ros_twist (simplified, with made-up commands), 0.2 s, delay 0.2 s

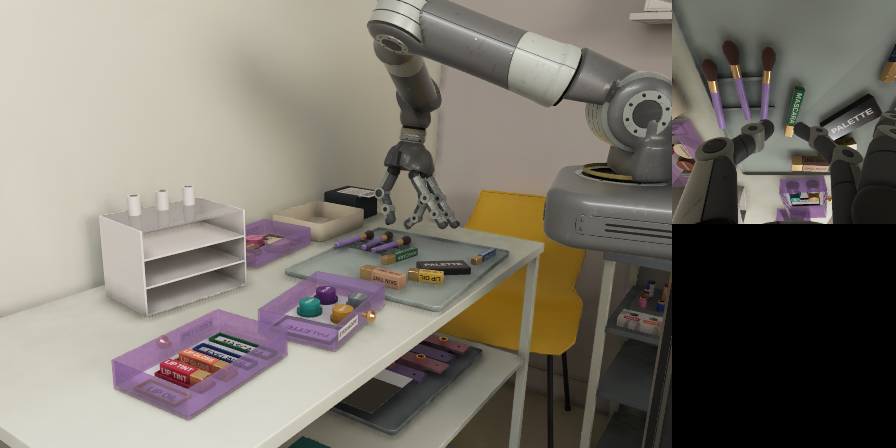R 509 -247 97, 7 15 -99, -97 26 -2, 26, tips 0 -26 176, 30 123 159, 0 23 178, -30 125 157. Base. Camera 91 1086 460, 38 -88 -26, -92 -40 1

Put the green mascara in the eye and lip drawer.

twist: {linear: {x: -0.024, y: -0.013, z: -0.031}, angular: {x: 0.03, y: 0.05, z: -0.11}}
gripper: {position: 0.026}
thumb: {thumb_x: 0.000, thumb_y: 0.000, thumb_z: 0.000}
index: {index_x: 0.000, index_y: 0.000, index_z: 0.000}
middle: {middle_x: 0.000, middle_y: 0.000, middle_z: 0.000}
ring: {ring_x: 0.000, ring_y: 0.000, ring_z: 0.000}
cmd_vel: {linear: {x: 0.000, y: 0.000}, angular: {z: 0.00}}
